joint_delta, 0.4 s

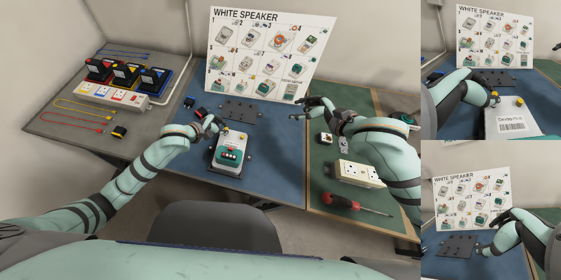R joints 7 53 -4 133 55 -63 103, 460 -230 152, 33 72 -62, 91 -42 0, 33, tips 13 8 105, 13 70 105, 5 37 62. L joints 20 20 -35 120 34 -66 91, 428 -23 67, 5 -77 -63, -100 -5 -1, 2, tips 13 -30 105, 13 -52 106, 6 -37 55. Torso joints 234. Base. Head 4 54. Camera 132 4 539, 47 4 -88, 7 -100 -1

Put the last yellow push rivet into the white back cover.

R500500500500500499500501t500500500i500500500m500500499 L487502495500493510496499t501492498i501507498m500500500 B500500500
